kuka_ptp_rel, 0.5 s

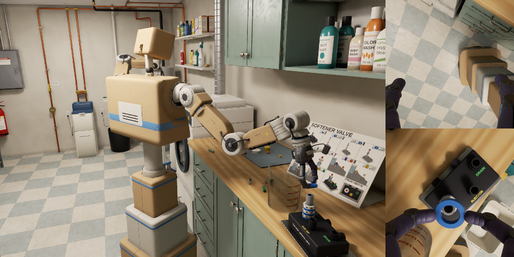R joints -1 48 79 76 26 -108 72, 46 -819 177, 1 -29 -96, -100 -5 0, 35, tips 0 -26 130, 0 26 130. L joints 132 48 -122 106 -84 26 -129, 365 366 276, 0 0 -100, 0 -100 0, 126, tips 0 75 146, 0 -74 147. Torso joints 618. Base. Camera -900 -1155 642, 70 67 -26, 68 -73 -2

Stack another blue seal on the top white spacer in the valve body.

R: PTP_REL {A1 3.76, A2 5.69, A3 -0.95, A4 -16.06, A5 -2.32, A6 1.83, A7 0.32}
R: GRIP(20.5)
L: PTP_REL {A1 0.02, A2 0.10, A3 -0.04, A4 0.01, A5 -0.01, A6 -0.03, A7 -0.09}
